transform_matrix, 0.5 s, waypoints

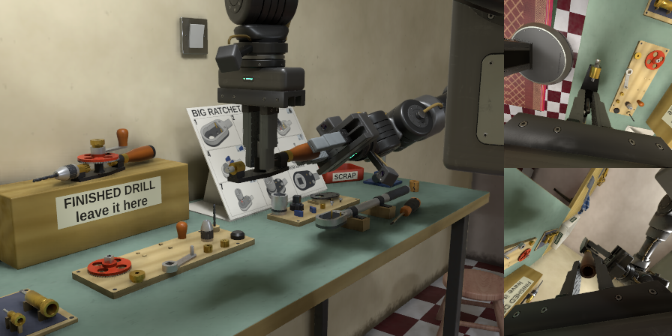R 422 -22 895, -1 100 0, -77 -1 64, 25. L 421 93 901, 1 0 -100, 100 2 1, 13. Camera -28 627 1033, 64 -74 -20, -76 -65 0
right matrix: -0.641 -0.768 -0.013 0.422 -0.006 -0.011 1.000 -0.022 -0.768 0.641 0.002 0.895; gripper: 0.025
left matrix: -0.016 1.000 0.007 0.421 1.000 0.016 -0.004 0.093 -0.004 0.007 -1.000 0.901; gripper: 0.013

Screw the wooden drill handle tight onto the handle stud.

right matrix: -0.974 0.226 -0.007 0.422 -0.009 -0.009 1.000 -0.022 0.226 0.974 0.010 0.895; gripper: 0.017
left matrix: -0.016 1.000 0.007 0.421 1.000 0.016 -0.002 0.093 -0.003 0.007 -1.000 0.901; gripper: 0.006
